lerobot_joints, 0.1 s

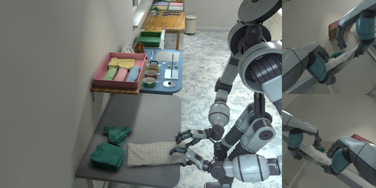R joints 19 24 -81 104 -86 -64 99, 380 146 756, 76 23 -60, 57 19 80, 44, tips 21 26 153, 30 90 154, 6 90 155. L joints -25 20 1 108 -10 25 24, 403 256 741, 77 -22 -60, -57 18 -80, 77, tips 21 -10 153, 30 -106 154, 6 -108 154. Torso joints 537. Base. Camera 456 1285 1892, 13 -82 -56, -99 -15 -1
{"right_j1.pos": 18.9, "right_j2.pos": 23.6, "right_j3.pos": -81.2, "right_j4.pos": 103.8, "right_j5.pos": -85.8, "right_j6.pos": -63.5, "right_j7.pos": 99.1, "right_grip.pos": 37, "right_thumb_x.pos": 21.0, "right_thumb_y.pos": 25.6, "right_thumb_z.pos": 153.3, "right_index_x.pos": 30.0, "right_index_y.pos": 89.8, "right_index_z.pos": 154.2, "right_middle_x.pos": 6.1, "right_middle_y.pos": 90.2, "right_middle_z.pos": 154.7, "left_j1.pos": -24.9, "left_j2.pos": 19.7, "left_j3.pos": 0.8, "left_j4.pos": 107.6, "left_j5.pos": -9.8, "left_j6.pos": 24.7, "left_j7.pos": 24.0, "left_grip.pos": 64, "left_thumb_x.pos": 21.4, "left_thumb_y.pos": -9.8, "left_thumb_z.pos": 153.0, "left_index_x.pos": 29.9, "left_index_y.pos": -105.8, "left_index_z.pos": 154.4, "left_middle_x.pos": 5.7, "left_middle_y.pos": -108.0, "left_middle_z.pos": 154.4, "t1.pos": 537.4, "forward.pos": 0.0, "left.pos": 0.0, "turn_left.pos": 0.0}

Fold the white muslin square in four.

{"right_j1.pos": 18.9, "right_j2.pos": 23.6, "right_j3.pos": -81.2, "right_j4.pos": 103.8, "right_j5.pos": -85.8, "right_j6.pos": -63.5, "right_j7.pos": 99.1, "right_grip.pos": 37, "right_thumb_x.pos": 20.9, "right_thumb_y.pos": 25.8, "right_thumb_z.pos": 153.3, "right_index_x.pos": 30.0, "right_index_y.pos": 89.9, "right_index_z.pos": 154.2, "right_middle_x.pos": 6.1, "right_middle_y.pos": 90.1, "right_middle_z.pos": 154.8, "left_j1.pos": -25.9, "left_j2.pos": 20.1, "left_j3.pos": 0.8, "left_j4.pos": 108.5, "left_j5.pos": -9.7, "left_j6.pos": 23.7, "left_j7.pos": 24.4, "left_grip.pos": 51, "left_thumb_x.pos": 22.4, "left_thumb_y.pos": -23.8, "left_thumb_z.pos": 153.0, "left_index_x.pos": 29.9, "left_index_y.pos": -96.8, "left_index_z.pos": 154.4, "left_middle_x.pos": 5.7, "left_middle_y.pos": -104.0, "left_middle_z.pos": 154.4, "t1.pos": 537.4, "forward.pos": 0.2, "left.pos": 0.0, "turn_left.pos": 0.0}
